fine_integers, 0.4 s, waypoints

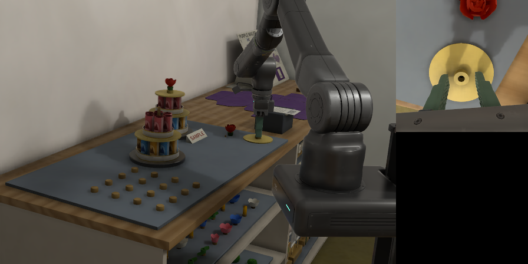R 102 -643 36, 0 0 -100, -16 -99 0, 38. Base. Camera 524 1281 595, -11 -95 -28, -99 9 5
10241,-64304,3634,-31305,2450,27,3810,0,0,0

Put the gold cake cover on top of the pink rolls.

10205,-64297,2755,-31312,2452,38,3810,-3,-1,0
